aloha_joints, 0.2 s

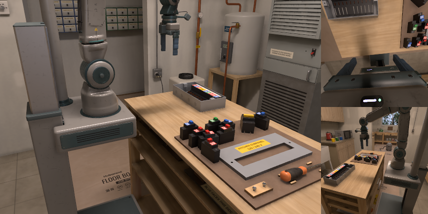R joints -3 -3 7 117 0 66 11, 406 67 327, 0 0 -100, 0 -100 0, 110. Torso joints 529. Base. Camera -120 -970 521, 39 84 -38, 91 -42 0
[-0.058, -0.051, 0.129, 2.047, 0.007, 1.146, 0.184, 1.00, 0.529, 0.000, 0.000, 0.000]

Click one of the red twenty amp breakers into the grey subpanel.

[-0.031, -0.058, 0.098, 2.085, 0.007, 1.114, 0.126, 0.64, 0.529, 0.000, 0.000, 0.000]
